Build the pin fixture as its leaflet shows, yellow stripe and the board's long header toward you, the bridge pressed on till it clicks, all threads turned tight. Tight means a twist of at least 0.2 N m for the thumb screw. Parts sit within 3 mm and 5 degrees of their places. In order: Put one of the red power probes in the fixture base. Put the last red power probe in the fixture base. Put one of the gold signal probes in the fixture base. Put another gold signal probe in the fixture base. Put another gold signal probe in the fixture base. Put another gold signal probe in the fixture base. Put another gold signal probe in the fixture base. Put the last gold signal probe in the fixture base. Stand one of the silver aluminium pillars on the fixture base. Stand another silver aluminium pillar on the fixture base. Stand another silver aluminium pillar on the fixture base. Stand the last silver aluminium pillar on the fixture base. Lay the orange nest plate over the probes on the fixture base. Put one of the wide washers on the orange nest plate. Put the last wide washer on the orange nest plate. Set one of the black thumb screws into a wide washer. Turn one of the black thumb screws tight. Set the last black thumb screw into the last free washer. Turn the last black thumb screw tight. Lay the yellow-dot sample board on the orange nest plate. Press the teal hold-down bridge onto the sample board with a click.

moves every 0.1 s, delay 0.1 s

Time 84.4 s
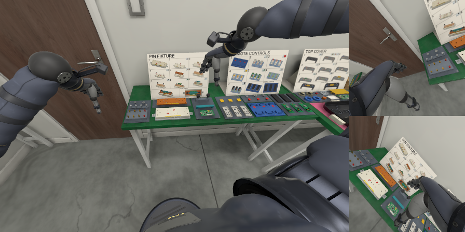C547 R536566367500600500464500593096t515488623i521606624m504606625r487607622l472604602e601500289 L418582344500600500536500407096t515512623i521394624m504394625r487393622l472396602e380569265 E479548

hold
B504500495
B514500481
B527499463
R501503504 L501502505 B538498448
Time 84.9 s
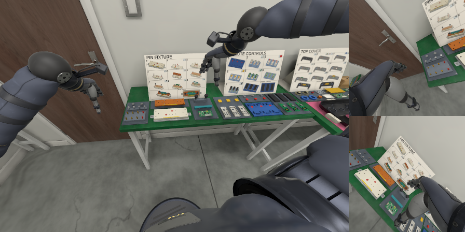C547 R536565367500600501464500593096t515488623i521606624m504606625r487607622l472604602e601500291 L418582345500600501536501407096t515512623i521394624m504394625r487393622l472396602e380569266 E479548

R502503505 B545498440
L502501503 B548497438
B546497439
R501499498 B539498448
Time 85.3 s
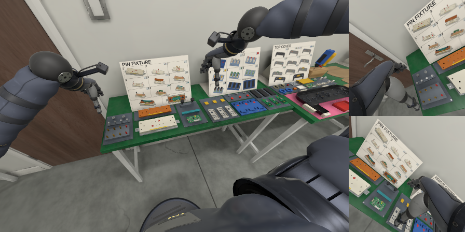C547 R536566367500600500464500593096t515488623i521606624m504606625r487607622l472604602e601500288 L418582344500600500536500407096t515512623i521394624m504394625r487393622l472396602e380569265 E479548

B528499464
R499499497 B515499481
L499498496
R498497496 L498498495
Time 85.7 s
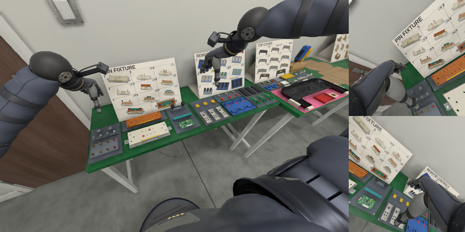C548 R536566367500600499464500593096t515488623i521606624m504606625r487607622l472604602e601500288 L418582344500600499536500407096t515512623i521394624m504394625r487393622l472396602e380569264 E479548

hold
hold
hold
hold
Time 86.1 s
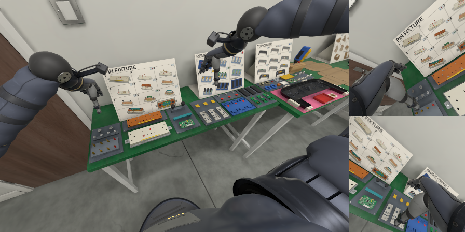C547 R535566367500600500464500593096t515488623i521606624m504606625r487607622l472604602e601500289 L418582344500600500536500407096t515512623i521394624m504394625r487393622l472396602e380569264 E479548

hold
hold
hold
B500500500
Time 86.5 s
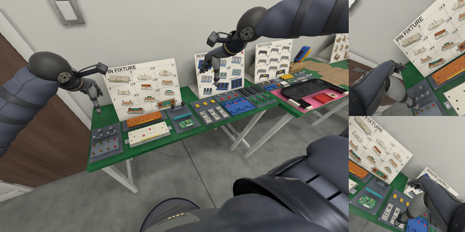C547 R535566367500600500464500593096t515488623i521606624m504606625r487607622l472604602e601500289 L418582344500600500536500407096t515512623i521394624m504394625r487393622l472396602e380569265 E479548

E510502
E534507
E561512
E578516
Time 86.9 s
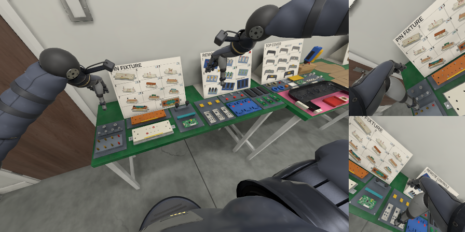C549 R551565362500600500475500597096t515488623i521606624m504606625r487607622l472604602e607499277 L431582353500600500525500403096t515512623i521394624m504394625r487393622l472396602e384568278 E485549

E572515
E548510
hold
hold
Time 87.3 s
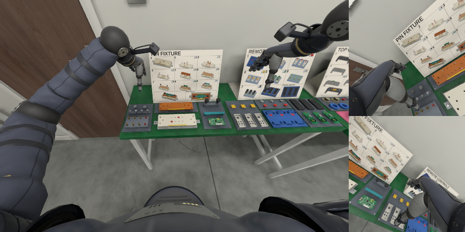C552 R581564346500600500499500600096t515488623i521606624m504606625r487607622l472604602e615498250 L463581366500600500501500400096t515512623i521394624m504394625r487393622l472396602e400567305 E499552

hold
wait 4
Li499500500m500508500r500502501
Li497500500m500530494r500525500l501510505
Li495500500m501553474r501555484l504540505
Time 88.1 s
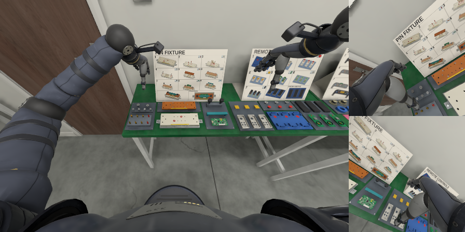C552 R582564345500600500500500600096t515488623i521606624m504606625r487607622l472604602e615498249 L464581366500600500500500400096t515512623i520394624m504399625r488395622l472396602e400567306 E500552

Li495500500m502551453r502559458l507562483
Lm502529458r502537446l506551456
Lm501509476r501512463l503523457
Lm500501492r501501485l500502474
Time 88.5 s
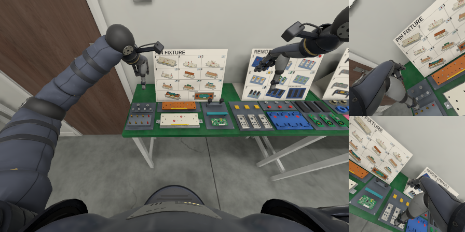C552 R582564345500600500500500600096t515488623i521606624m504606625r487607622l472604602e615498249 L464581366500600500500500400072t515512623i515395624m506456578r490460574l479462576e400567306 E500552

Lr500500496l500500494
Lm500500499r500500498l501500498
Lr500500499l501500498
Rr500497501
Ri501500500m501500500r500476499l501488505
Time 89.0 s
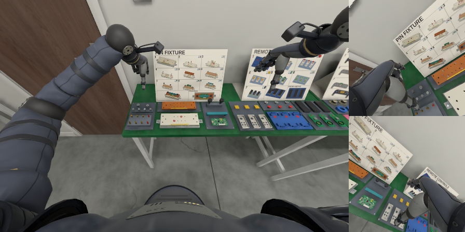C552 R582564345500600500500500600096t515488623i521606624m504606625r487607622l472604602e615498249 L464581366500600500500500400072t515512623i515395624m506456574r490460566l479461561e400567306 E500552

Ri502500500m502500500r501442481l504457504 Ll500500499
Ri502500500r502441455l507438480
Rr503463450l506451456
Rr502489468l503479457
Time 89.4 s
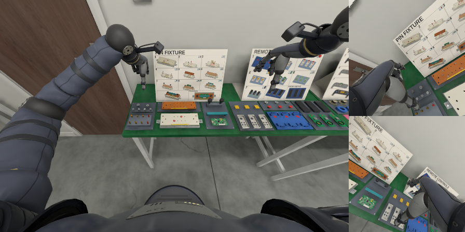C552 R582564345500600500500500600096t515488623i523605624m506606625r489543590l477548595e615498249 L464581366500600500500500400072t515512623i515395624m506456574r490460566l479461560e400567306 E500552

Rr501499490l500498479
Rr500500498l500500495
Rr500501495l500501496
hold
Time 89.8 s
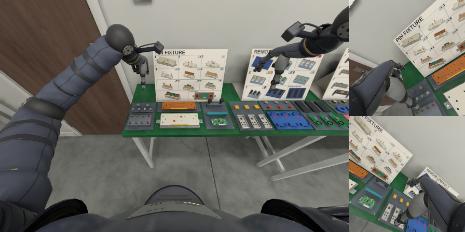C552 R582564345500600500500500600096t515488623i523606624m506606625r490540570l479538563e615498249 L464581366500600500500500400072t515512623i515395624m506456574r490460566l479461560e400567306 E500552

hold
hold
hold
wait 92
R498503500500495500500t500504501i500493501m500496500 L499503497500505500500t500496501i500509502
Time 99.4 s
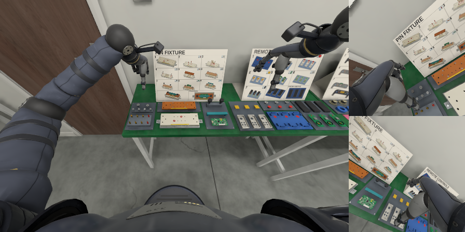C552 R582564345500600500500500600096t515488623i523606624m506606625r490540566l478539559e615498249 L464581366500600500500500400072t515512623i515395624m506456574r490460566l479461560e400567306 E500552

R495507499500490500500t500512501i500486501m500488500 L499508493500510500500t500488502i500517502
R492513499500487500500m500488500 L499514487500513500500i500516501
R489518499500485500500t500506500i501496500m500490500 L498519482500514500500t500488500i500511500
R485525498500483500500t500504500i501499500 L496526476500515500500t500491500i500511500
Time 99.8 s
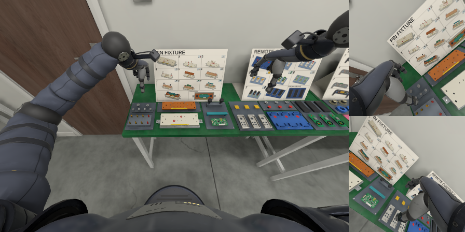C552 R579570345500600500482500598079t515499624i523592625m506594625r490540566l478539559e619504251 L464586361500600500482500402050t515500625i515413625m506456574r490460566l479461560e395571301 E500552

R481530498500482500500t500508501i500496500m500497500 L496532471500516500500t500491499i500512500
R478535498500482500500t500502500i499500500m501500500 L496536468500517499500t500489500i500511500
R476538497500481501500i499500500 L496537467499517499500t500490500i500512500
R475540497500481501500t500498500i500501500 L496535469499517500500t500489500i500513500
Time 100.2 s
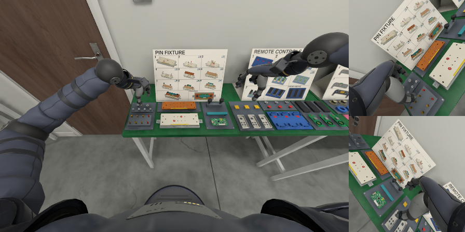C552 R570584344500600499456501590074t515503624i523591625m507592625r490540566l478539559e622512258 L462601348500600500458500409031t515487625i515427626m506456574r490460566l479461560e385579289 E500552

R476540497501481500500 L497531474500517500500t500491500i500511500
R479537498501482500500 L497526482500516500500t500490500
R482533498500482501500m500499500 L498522489500515500500t500489500
R487528499500483501500 L499515495499513500500t500497499i501505499
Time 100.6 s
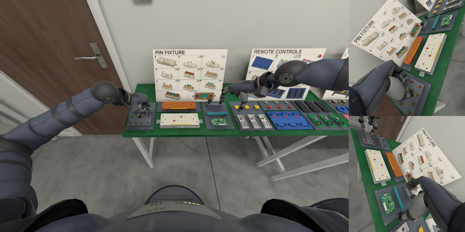C552 R561600343500600500433501574075t515502625i523591625m507592625r490540566l478539559e622520269 L461613339500600501438500422014t515475625i515437626m506456574r490460566l479461560e378582280 E500552

R492524499500485501500 L500509499499511499500t501485496i503517494m500500498r500500498l500499498
R496517500501486500500 L500505500500507499500t500498500i500501500m500500501r500500499l500499500
R498510499501488500500 L500503499500502500500t501489498i501507498m500500499r500500499l500500499
R499504499500493501500 Lt499503502i498490503m500500501r500500501l500500501
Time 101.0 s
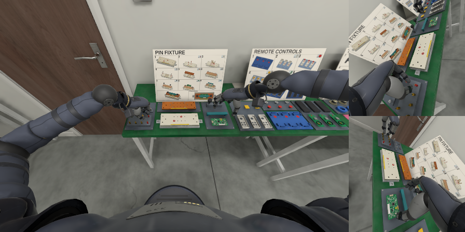C552 R558608342500600500419500558074t515502625i523591625m507591625r490540566l478539559e623528273 L461616339500600500430500429002t516467623i517445624m506456574r490460565l478460559e378582279 E500552

L500500500
R501500501500500500500
R500500500
hold
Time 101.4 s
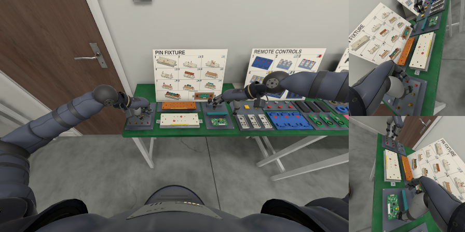C552 R558609342500600500418500557074t515502625i523591625m507591625r490540566l478539559e624529273 L461616339500600500430500429007t515469625i515439626m506456574r490460566l478461559e378582279 E500552

hold
hold
L501504500
L501509501
R500500500 L501513501
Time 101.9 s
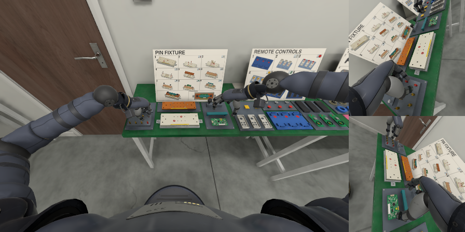C552 R558609342500600500418500557074t515502625i523591625m507591625r490540566l478539559e624529273 L461618339500600500430500429007t515469625i515438626m506456574r490460566l478461559e378583279 E500552

L501516501
L501518500e499503497
L500518500
L499514500
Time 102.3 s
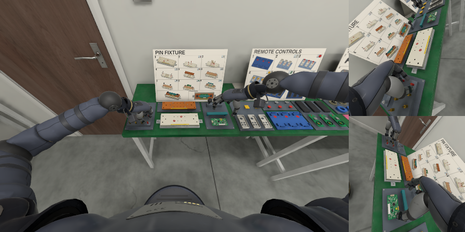C552 R558609342500600500418500557074t515502625i523591625m507591625r490540566l478539559e624529273 L462625340500600500430500429007t515469625i515438626m506456574r490460566l478461559e378585278 E500552

L500510499
L500505499
L500502500
hold
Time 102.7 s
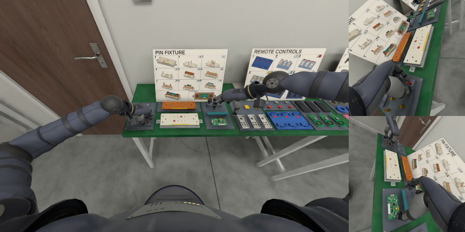C552 R558609342500600500418500557074t515502625i523591625m507591625r490540566l478539559e624529273 L461628339500600500430500429007t515469625i515438626m506456574r490460566l478461559e378586277 E500552

Lt500494500i500505500
hold
Lt500494500i501506500
Lt500494500i501506500
Lt500498499i500503499
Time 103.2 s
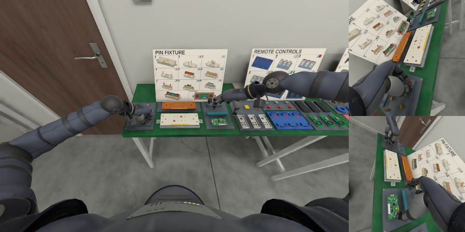C552 R558609342500600500418500557074t515502625i523591625m507591625r490540566l478539559e624529273 L461628339500600500430500429000t515464625i516443626m506456574r490460566l478461559e378586277 E500552

Lt501494498i501506498m500500499r500500499
Lt501490496i501510496m500500497r500500497l501500497
Lt502489496i502510496
Lt501489496i502511496m500500497r500500497
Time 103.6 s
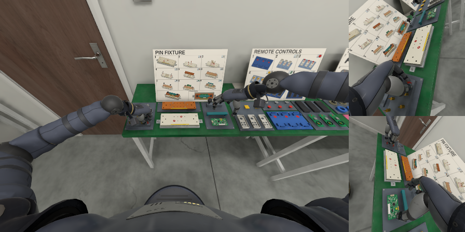C552 R558609342500600500418500557074t515502625i523591625m507591625r490540566l478539559e624529273 L461628339500600500430500429000t515462624i516444626m506456572r490460564l479460558e378586277 E500552

Lm500500497r500500497l501500498
Lm500500497l501499498
Lt501490497m500500497r500500497l500500498
Lm500500497l500500498
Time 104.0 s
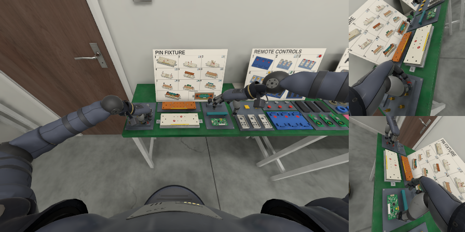C552 R558609342500600500418500557074t515502625i523591625m507591625r490540566l478539559e624529273 L461628339500600500430500429000t515462624i516444626m506456568r490460560l479460555e378586277 E500552

L500499500m500500497r500499497l500500498
L500495500
L500489500m500500497r500499498l500499498
L500481500
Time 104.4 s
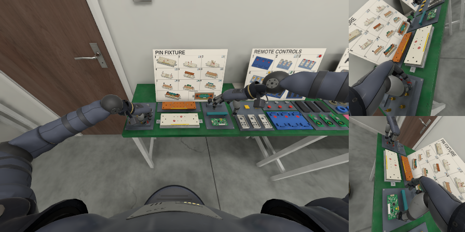C552 R558609342500600500418500557074t515502625i523591625m507591625r490540566l478539559e624529273 L462625339500600500430500429000t515462624i516445626m506456565r490459557l479459552e378585278 E500552

L503476500
L510476501t502489497m500499498r499499499l500499499
L520480502
L533488503
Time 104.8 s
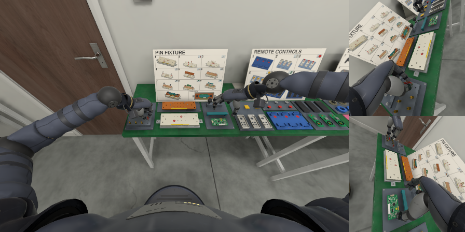C552 R558609342500600500418500557074t515502625i523591625m507591625r490540566l478539559e624529273 L468615340500600500430500428000t515462624i516445626m506455562r490458556l478458551e381583283 E500552

L543496504r500498499
L548500505
L549500505
L544501504
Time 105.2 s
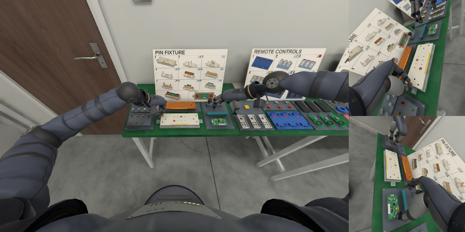C552 R558609342500600500418500557074t515502625i523591625m507591625r490540566l478539559e624529273 L486615342500600500430500429000t515462624i516444626m506455562r490457556l478458551e396587295 E500552

L537503503
L524509502
L513515501
L505514501
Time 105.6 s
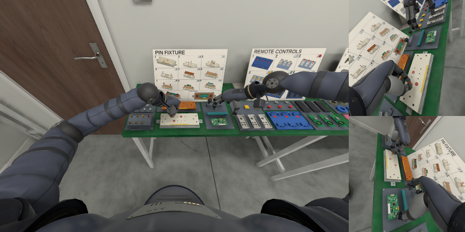C552 R558609342500600500418500557074t515502625i523591625m507591625r490540566l478539559e623529273 L497619343500600500430499428000t515462624i516444626m506455562r490457556l478458551e406591300 E500552

L501509500
L500506500
hold
hold
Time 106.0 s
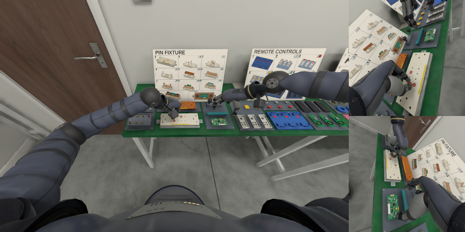C552 R558609342500600500418500557074t515502625i523591625m507591625r490540566l478539559e624529273 L498622343500600500430500429000t515462624i516444626m506455562r490457556l478458551e407592299 E500552

hold
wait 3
L499503499502500498500
L499505498504500497500
L499505498
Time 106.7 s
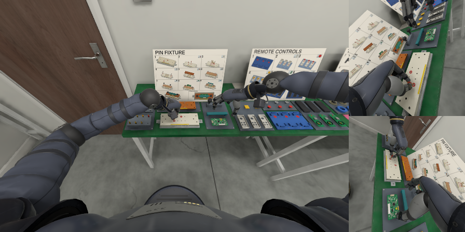C552 R558609342500600500418500557074t515502625i523591625m507591625r490540566l478539559e624529273 L497623343502600503430503429000t515462624i516444626m506455562r490457556l478458551e405593297 E500552

L500504499501500499500
L500503500
L500503500
L500502500
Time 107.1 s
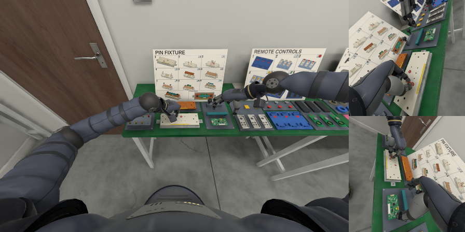C552 R558609342500600500418500557074t515502625i523591625m507591625r490540566l478539559e624529273 L497624343503600504430505429000t515462624i516444626m506455562r490457555l478458551e405594296 E500552

hold
hold
L500502500
L500505500
L500506500
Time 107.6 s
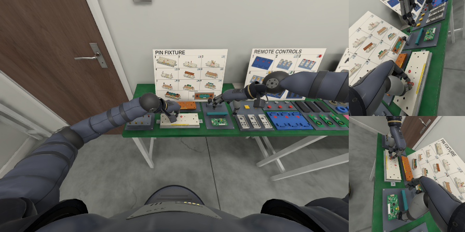C552 R558609342500600500418500557074t515502625i523591625m507591625r490540566l478539559e624529273 L497625343503600504430505429000t515462624i516444626m506455562r490457555l478458551e405595296 E500552

L500505500e498499499
L500503500
Lt502492497i501508497
Lt500497499i500503499
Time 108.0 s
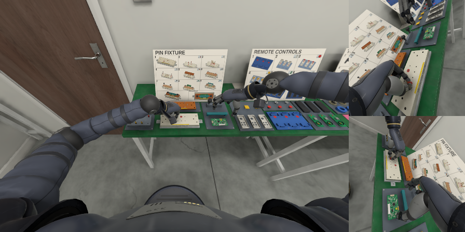C552 R558609342500600500418500557074t515502625i523591625m507591625r490540566l478539559e624529273 L497627343503600504430505429000t515462624i516444626m506455562r490457556l478458551e404595296 E500552

Lt500501500i500499500
Lt500502500i500498500
Lt500503500i500497500
Lt500504500i499496500
Lm500501505r500502504l500502504
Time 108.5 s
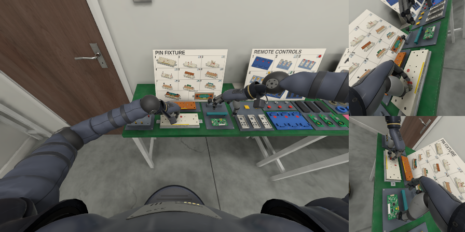C552 R558609342500600500418500557074t515502625i523591625m507591625r490540566l478539559e624529273 L497627343503600504430505429002t515465624i516442626m506455562r490457556l478458551e404595296 E500552

Lm500501504l500501503
Lm500501508r500502507l501502506
Lm500500505r500501504l501500503
Lm500500503r500500504l500500503
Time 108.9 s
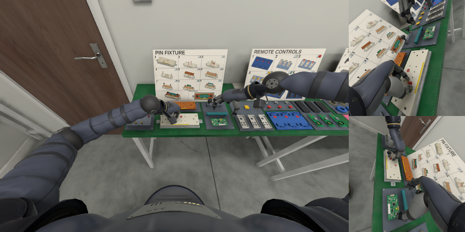C552 R558609342500600500418500557074t515502625i523591625m507591625r490540566l478539559e624529273 L497627343503600504430505429005t515467624i515439626m506456569r490459561l478460556e404595296 E500552

L500495499m500500502r500500502l500500502
L499489499m500500502r500500502
L497481501m500500502r500500502
L492477502t500501500i500499500m500500502l501500501
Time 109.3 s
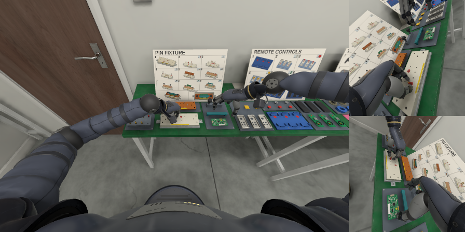C552 R558609342500600500418500557074t515502625i523591625m507591625r490540566l478539559e624529273 L497624343503600503430505429006t515468625i515439626m506456572r490459564l478460558e404593297 E500552

L481482504500500501500m500500502r500501501
L470491506499500501500
L459496509
L452499510499500501500
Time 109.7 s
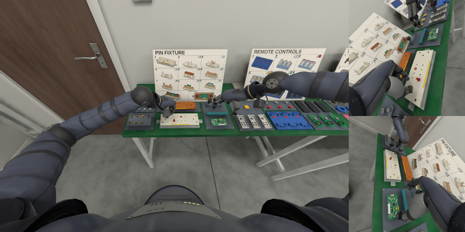C552 R558609342500600500418500557074t515502625i523591625m507591625r490540566l478539559e624529273 L487618345502600503430504428007t515469625i515438626m507456574r490460566l479460559e395589294 E500552

L451500510499500501500
L455501510498500501500
L464502508
L474505506
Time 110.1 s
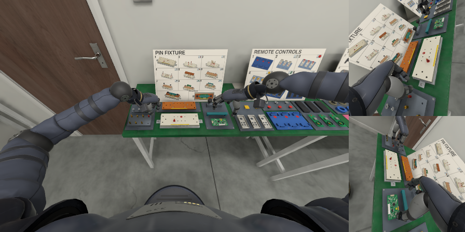C552 R558609342500600500418500557074t515502625i523591625m507591625r490540566l478539559e624529273 L467618349501600501430501428007t515469625i515438626m507456574r490460566l479460559e384584286 E500552

L485507503499500501500
L493507501
L498506500
hold
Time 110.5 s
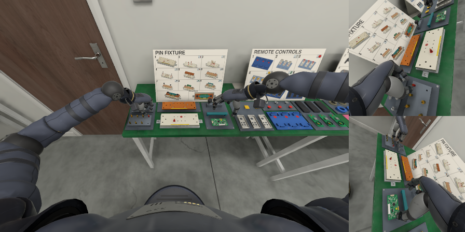C552 R558609342500600500418500557074t515502625i523591625m507591625r490540566l478539559e624529273 L461621350500600500430500428007t515469625i515438626m507456574r490460566l479460559e382584284 E500552

L500501500
hold
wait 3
L500504501
L500508501
